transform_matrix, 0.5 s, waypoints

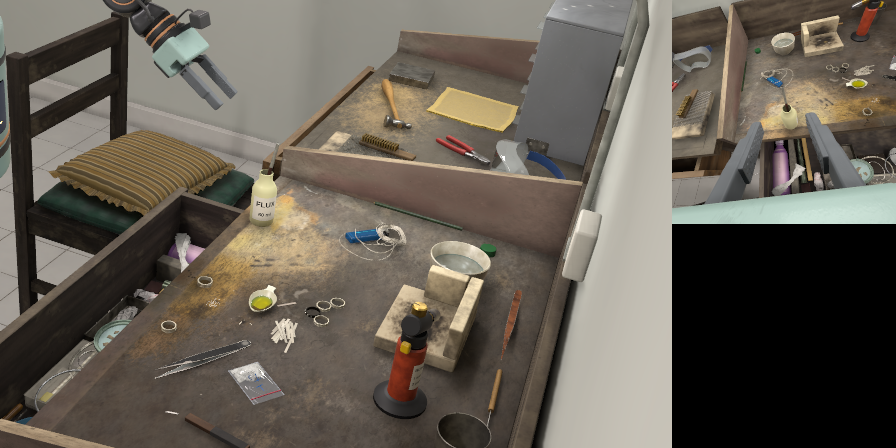R 539 136 1005, 79 4 -61, 5 -100 0, 48. Camera 1096 -1084 1564, -23 84 -50, 93 34 14
matrix: 0.605 0.049 0.794 0.539 0.031 -0.999 0.038 0.136 0.795 0.001 -0.606 1.005; gripper: 0.048

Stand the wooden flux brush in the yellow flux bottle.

done
